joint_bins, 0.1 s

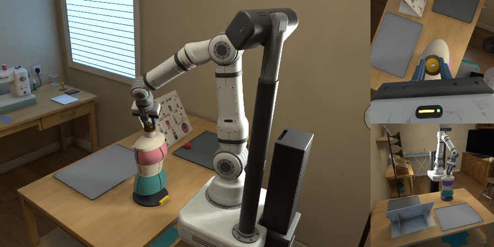R joints -7 2 125 -36 52 99, 465 -56 381, 16 -45 -88, -94 -34 0, 30. Torso joints 599. Base. Camera -305 964 977, 46 -78 -42, -86 -52 4

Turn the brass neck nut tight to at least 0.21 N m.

130 138 115 138 148 157 64 128 128 128 128
